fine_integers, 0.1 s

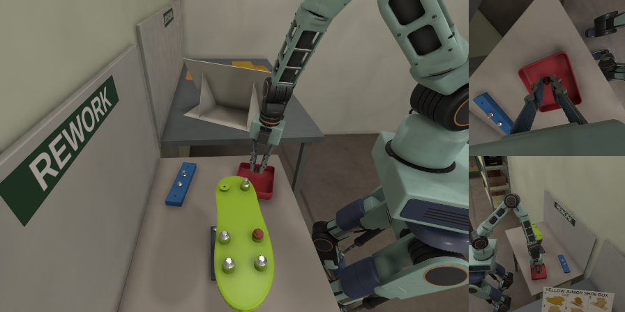R 439 -53 57, 12 0 -99, -99 5 -12, 17. Base. Camera 345 608 576, 21 -78 -58, -96 -28 2
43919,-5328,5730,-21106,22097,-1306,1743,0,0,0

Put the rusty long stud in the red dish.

43919,-5328,4130,-21089,22083,-1318,1177,-7,-3,0
